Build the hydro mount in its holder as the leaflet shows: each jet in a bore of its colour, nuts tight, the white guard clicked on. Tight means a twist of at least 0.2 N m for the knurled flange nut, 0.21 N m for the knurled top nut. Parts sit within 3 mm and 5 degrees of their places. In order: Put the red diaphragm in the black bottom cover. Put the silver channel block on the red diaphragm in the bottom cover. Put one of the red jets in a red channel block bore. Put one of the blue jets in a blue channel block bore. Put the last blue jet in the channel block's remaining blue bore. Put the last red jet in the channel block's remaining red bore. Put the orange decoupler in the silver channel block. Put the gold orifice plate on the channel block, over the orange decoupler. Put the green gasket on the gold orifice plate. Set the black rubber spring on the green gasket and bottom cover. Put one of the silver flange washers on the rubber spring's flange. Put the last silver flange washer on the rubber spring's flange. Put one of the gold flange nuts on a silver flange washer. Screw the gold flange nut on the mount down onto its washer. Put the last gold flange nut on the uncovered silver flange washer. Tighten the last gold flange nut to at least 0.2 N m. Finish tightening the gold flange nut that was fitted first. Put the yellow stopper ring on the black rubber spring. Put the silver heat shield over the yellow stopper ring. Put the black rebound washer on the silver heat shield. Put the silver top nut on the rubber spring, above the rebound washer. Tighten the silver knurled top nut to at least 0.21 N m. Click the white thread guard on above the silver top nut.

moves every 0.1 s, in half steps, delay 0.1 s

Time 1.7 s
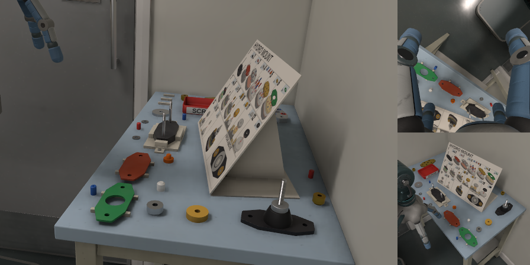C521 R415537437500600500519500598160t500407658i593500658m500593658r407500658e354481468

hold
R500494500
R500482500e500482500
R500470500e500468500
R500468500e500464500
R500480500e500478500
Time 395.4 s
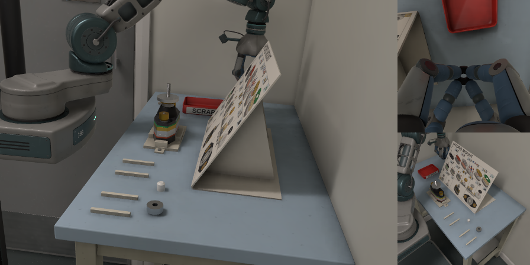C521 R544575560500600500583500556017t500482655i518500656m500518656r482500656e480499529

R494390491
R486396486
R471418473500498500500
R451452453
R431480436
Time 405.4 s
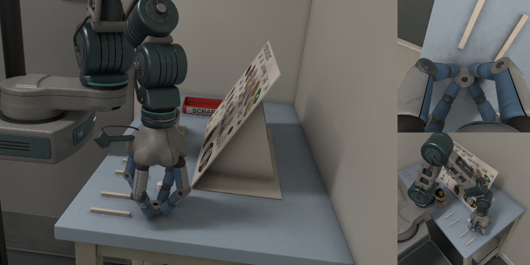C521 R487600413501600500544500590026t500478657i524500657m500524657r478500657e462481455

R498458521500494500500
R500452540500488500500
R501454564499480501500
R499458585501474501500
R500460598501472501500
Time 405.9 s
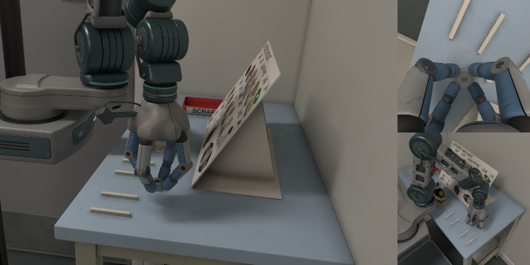C521 R487588423500600499534501594026t500478657i524500657m500524657r478500657e455477473

R500460600501470501500
R499460602501470501500e454496596
R499458602501470501500e452498594
R499458602500470500500e450500586
R499458602500468500500e444502574
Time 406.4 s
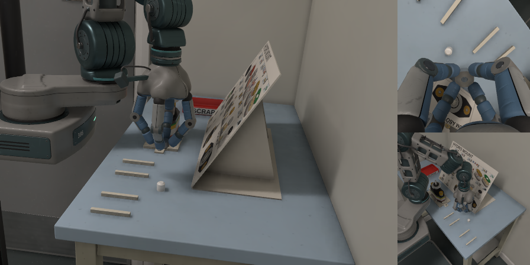C521 R487578450500600499507501600026t500478657i524500657m500524657r478500657e442476497

R499460602501468501500
R500458600501470501500
R500458600501470501500
R500458600503470500500
R500460603503468500500
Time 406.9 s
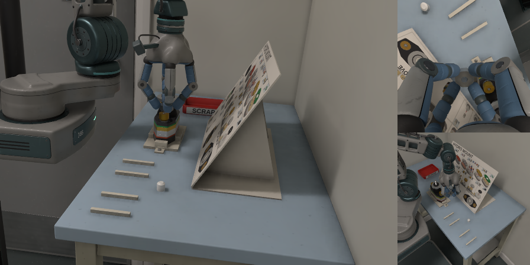C521 R486567477500600499480501598026t500478657i524500657m500524657r478500657e425477510

R502460602501470501500
R502466599501470501500
R500476595501472501500
R501486578503476500500
R501494558503482500500e493496504
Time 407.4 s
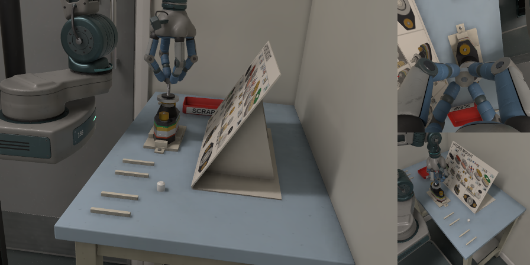C521 R486558503500600499454501589026t500478657i524500657m500524657r478500657e416477511

R501500533501490499500
Ri484501493m501483493
Ri484501493m501483493r514501494
R500498497501500501500i484501493m501483493r514501494
Ri484501493m501483492r514501494
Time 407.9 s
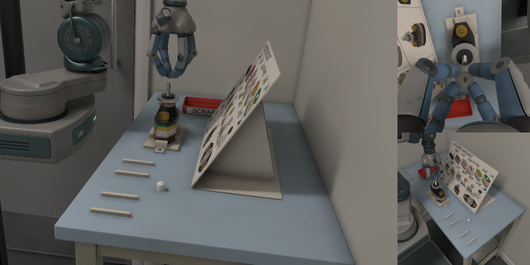C521 R486558508501600500449500586026t500478657i524500657m500524658r478500657e415477511

R501500499i484501493m501483492
R500502494i484501493m502483492
R496504487i484501493m502483492
R495508483i484501493m502483492
R496510484t500510496i484501493m502483492
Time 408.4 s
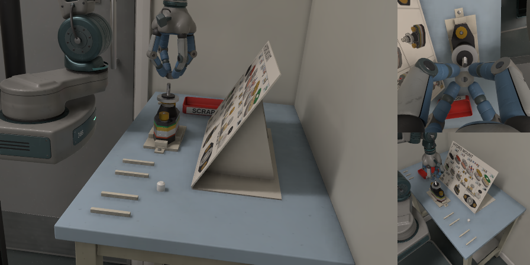C521 R486559507500600500449500586026t500478657i524500657m500524658r478500657e415477511

R497514491i484501493m502483492
R499516496i484501493m502483492
R499518499i484501493m502483492
R500518500i484501493m502483492
R500518500i484501493m502483492
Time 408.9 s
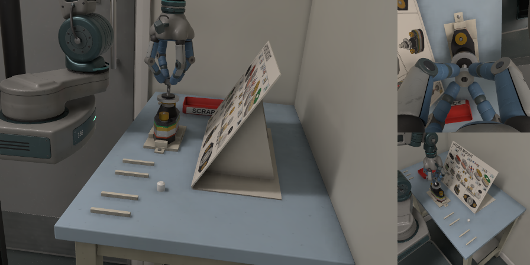C521 R485563505500600500449500586026t500478658i524500657m500523658r478500657e416477511

R500516500i484501493m502483492
R500516500i484501493m502483492
R500516500i484501493m502483492
R500514500i484501493m502483492
Ri484501493m502483492r514501494
